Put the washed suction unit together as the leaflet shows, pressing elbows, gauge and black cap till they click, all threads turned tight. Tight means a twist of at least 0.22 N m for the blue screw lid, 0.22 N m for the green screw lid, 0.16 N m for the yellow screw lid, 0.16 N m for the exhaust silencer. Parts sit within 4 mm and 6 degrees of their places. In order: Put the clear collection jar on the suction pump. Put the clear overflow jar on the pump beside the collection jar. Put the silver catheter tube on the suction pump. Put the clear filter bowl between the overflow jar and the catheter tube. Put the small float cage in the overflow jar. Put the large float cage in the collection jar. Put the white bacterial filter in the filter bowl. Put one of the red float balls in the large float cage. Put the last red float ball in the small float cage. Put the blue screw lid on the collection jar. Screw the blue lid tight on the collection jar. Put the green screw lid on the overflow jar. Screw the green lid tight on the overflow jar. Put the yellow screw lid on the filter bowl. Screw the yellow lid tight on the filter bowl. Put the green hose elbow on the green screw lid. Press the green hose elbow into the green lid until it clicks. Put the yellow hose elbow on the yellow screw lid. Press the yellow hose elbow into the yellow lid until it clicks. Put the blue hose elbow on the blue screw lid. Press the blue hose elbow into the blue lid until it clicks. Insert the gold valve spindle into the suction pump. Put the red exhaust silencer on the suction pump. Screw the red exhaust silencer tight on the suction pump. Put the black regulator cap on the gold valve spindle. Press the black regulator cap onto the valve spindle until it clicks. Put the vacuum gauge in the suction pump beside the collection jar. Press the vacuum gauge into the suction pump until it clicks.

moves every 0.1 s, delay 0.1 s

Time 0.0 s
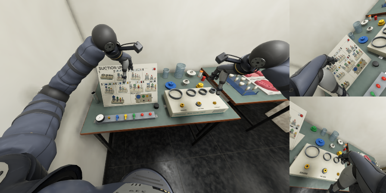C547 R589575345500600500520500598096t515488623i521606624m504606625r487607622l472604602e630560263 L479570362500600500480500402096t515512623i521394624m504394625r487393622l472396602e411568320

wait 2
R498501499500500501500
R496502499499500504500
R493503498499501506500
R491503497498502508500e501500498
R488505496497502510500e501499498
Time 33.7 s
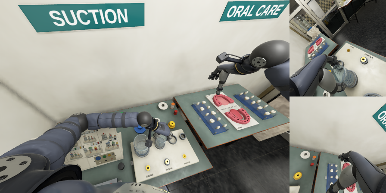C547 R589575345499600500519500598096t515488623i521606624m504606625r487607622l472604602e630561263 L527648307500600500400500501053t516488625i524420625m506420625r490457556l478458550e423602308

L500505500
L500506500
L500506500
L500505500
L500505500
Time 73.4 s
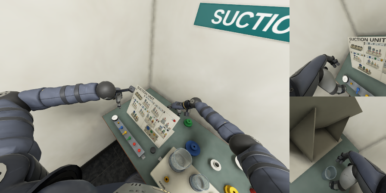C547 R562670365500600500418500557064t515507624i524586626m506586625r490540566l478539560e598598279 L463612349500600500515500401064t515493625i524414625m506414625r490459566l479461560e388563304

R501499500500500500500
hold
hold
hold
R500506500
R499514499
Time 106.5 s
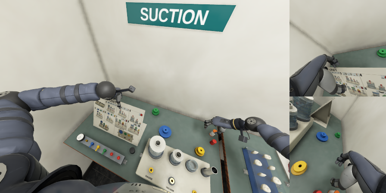C547 R617657323499600499428500570046t515516624i524577626m506577625r490540566l479539560e633580235 L463612349500600500515500401064t515493625i524414625m506414625r490459566l479461560e388563305

R539521511501509499500e492511516
R528519508501507500500
R517516505500505499500
R507511502500503499500
R503504501
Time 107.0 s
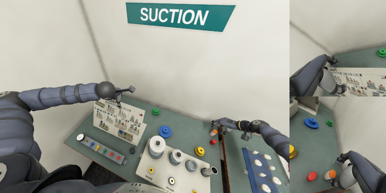C547 R635667327499600500440500580046t515516624i524577626m506577625r490540566l479539560e629586243 L463612349500600500515500401064t515493625i524414625m506414625r490459566l479461560e387563304

hold
hold
hold
R501508501
R501517502
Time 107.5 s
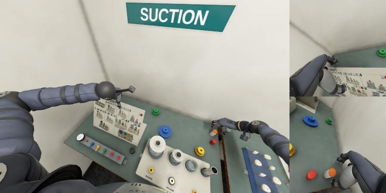C547 R636669328500600500441500581046t515516624i524577626m506577625r490540566l479539560e629587243 L463612349500600500515500401064t515493625i524414625m506414625r490459566l479461560e388563305

R500520502
R500517501
R500509500
R500503499
hold
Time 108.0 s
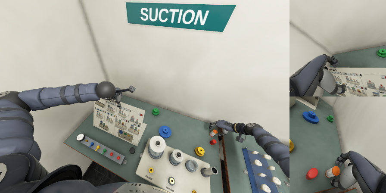C547 R636677328500600500441500581046t515516624i524577626m506577625r490540566l479539560e625592247 L463612349500600500515500401064t515493625i524414625m506414625r490459566l479461560e388563304

hold
Rt500504500i500495500m500497501
Rt500505500i500494500m500496501
Rt500505500i500494499m500495500
Rt500504500i500494500m500494500
Rt500504500i500494500m500494500
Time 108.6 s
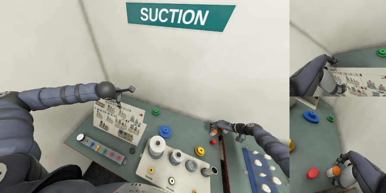C547 R636677328500600500441500581037t515520624i524571626m506573626r490540566l479539560e625592247 L463612349500600500515500401064t515493625i524414625m506414625r490459566l479461560e388563304

Rt500504500m500495500
Rt500504500i500494500m500494500
Rt500504500i500494500m500494500
Rt499500500i500499500m500494500
Rt500505499i500498499m500499499
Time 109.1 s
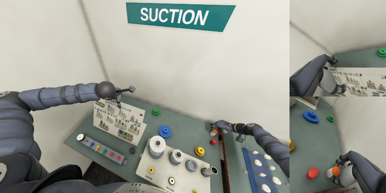C547 R636677328500600500441500581026t515524625i524564626m506564626r490540566l479539560e625592247 L463612349500600500515500401064t515493625i524414625m506414625r490459566l479461560e388563304

Rt501512497i499495498m500497498r500501498l500501498
Rt502518496i499492498m500495497r500500497l501500497
R500499500i499492498m500493497r500500497l501501497
R500493500t501517496i499491497m499492497r500500497l501501497
R500486500500499500500r500500497
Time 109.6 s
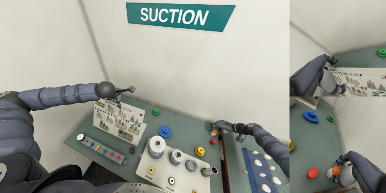C547 R636677328500600500441500581023t515526624i524564626m507564625r490540563l479539557e625592247 L463612349500600500515500401064t515493625i524414625m506414625r490459566l479461560e388563304

R497479498500496500500r500500497l500500498
R494474495500493500500r500500497l500500498
R487471489500489500500
R481471483500486500500r500501497l500501498
R474473478500484501500
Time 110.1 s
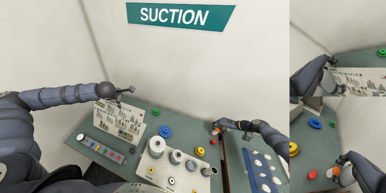C547 R634667327500600500435500576023t515526624i524563625m506564625r490540559l479540554e630586242 L463612349500600500515500401064t515493625i524414625m506414625r490459566l479461560e388563304

R470476475500483501500e512479481
R468479474500482500500r499501499l500501498
R468482474500481500500
R468485473499481501500
R468486473499481501500r500502499
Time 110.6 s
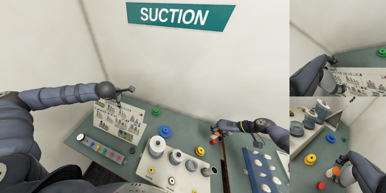C547 R618653313501600501413500549023t515526624i524563625m506564625r490542557l478542551e635575231 L463612349500600500515500401064t515493625i524414625m506414625r490459566l479461560e388563305

R468487474500481501500
R469488474500482501500
R469489474499482500500
R468490473499481500500
R467490473500481501500
